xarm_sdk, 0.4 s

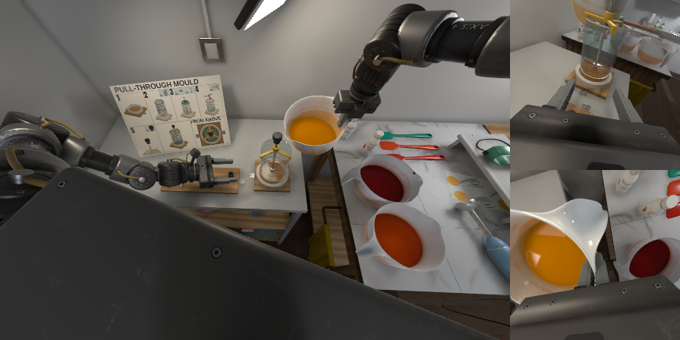R 645 -85 253, 13 2 -99, 33 -94 3, 4. L 411 233 114, 56 -77 -31, -81 -58 0, 70. Base. Head 21 59. Camera 115 25 705, 48 19 -86, 36 -93 0
right.set_servo_cartesian([644.9, -84.6, 252.7, 178.4, -7.4, 19.4])
right.set_gripper_position(30)
left.set_servo_cartesian([411.1, 232.7, 114.4, -179.5, -71.9, -54.8])
left.set_gripper_position(541)
base.move(0.0, 0.0, 0.0)
head.move(21.2, 59.1)

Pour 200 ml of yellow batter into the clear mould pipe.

right.set_servo_cartesian([644.0, -84.3, 255.7, 179.6, -7.5, 19.2])
right.set_gripper_position(0)
left.set_servo_cartesian([410.5, 232.8, 114.7, -179.4, -72.1, -55.0])
head.move(21.3, 58.9)
